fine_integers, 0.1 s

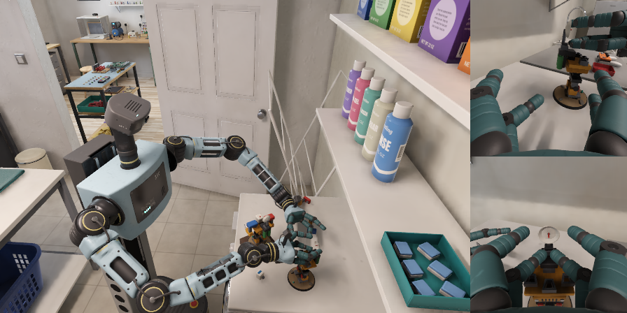R 692 59 163, 80 58 -17, 59 -81 -1, 47, tips 19 -32 131, 19 32 131, -19 10 131, -19 -10 131. L 663 176 99, 63 -78 -6, -77 -63 8, 112, tips 19 66 131, 19 -66 131, -19 -14 128, -19 66 131. Base. Camera 701 -648 958, -31 78 -54, 93 36 -1
69169,5892,16251,-20381,-6537,-17037,4740,1871,-3167,13104,1857,3193,13113,-1857,958,13113,-1857,-997,13138,66281,17632,9941,17561,-7518,15890,11170,1855,6609,13105,1857,-6610,13103,-1857,-1400,12786,-1857,6613,13102,0,0,0

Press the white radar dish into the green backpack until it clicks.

69119,5863,15467,-20382,-6538,-17036,4776,1871,-3184,13106,1857,3223,13117,-1857,935,13110,-1857,-1027,13145,66264,17643,9941,17563,-7523,15890,11170,1855,6612,13103,1857,-6616,13100,-1857,-1430,12768,-1857,6616,13100,-2,-5,-1
